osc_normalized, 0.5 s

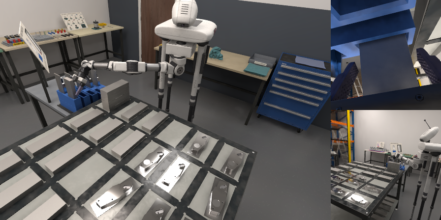R 676 -663 103, 68 -18 -71, 26 97 0, 96. Base. Camera 1590 329 820, -78 -23 -58, -32 94 6

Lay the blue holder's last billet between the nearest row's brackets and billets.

[-0.002, -0.003, 0.007, 0.000, 0.000, 0.000, -0.18, 0.000, 0.000, 0.000]
